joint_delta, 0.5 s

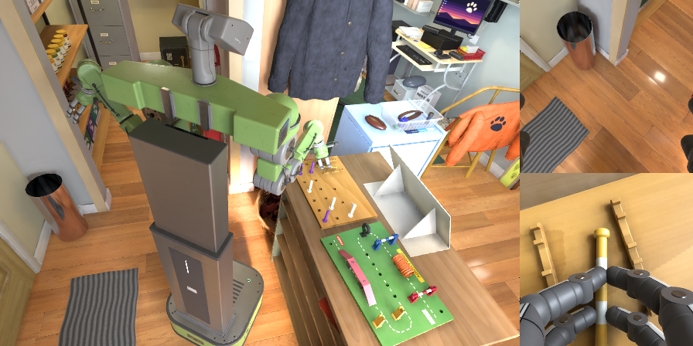R joints 3 7 44 46 126 102 -58, 605 -321 39, 18 -39 -90, -92 -40 -1, 0, tips 18 -6 147, 18 6 147, -18 6 146, -18 -16 146. L joints 84 -14 85 68 129 139 -146, 139 679 314, 8 49 -87, 99 -17 0, 126, tips 18 74 147, 18 -74 147, -18 -74 147, -18 74 147. Torso joints 749. Base. Camera -605 -420 1093, 67 25 -70, 41 -91 6

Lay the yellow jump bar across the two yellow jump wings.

R507462590523438616441501t500504498i500494497m500497499r500504499 L501500500500501500499500
